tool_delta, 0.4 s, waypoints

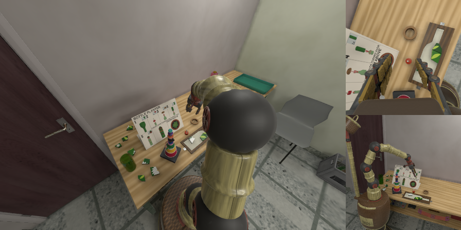R 146 574 629, 4 91 41, 87 17 -46, 56. Base. Camera 891, 0 70 71, 100 0 0

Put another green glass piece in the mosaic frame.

R461355488518503481500 B500500500
